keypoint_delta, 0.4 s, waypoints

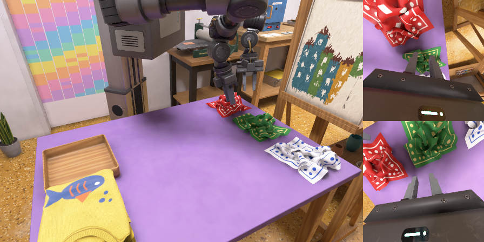R 202 414 847, 32 95 -3, 24 -11 -96, 29. L 310 412 967, 7 96 -26, 99 -10 -11, 29. Base. Camera 1335, 0 52 85, 100 0 0

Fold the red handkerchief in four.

R494517549504498491479505497 L519517529481504499490499501
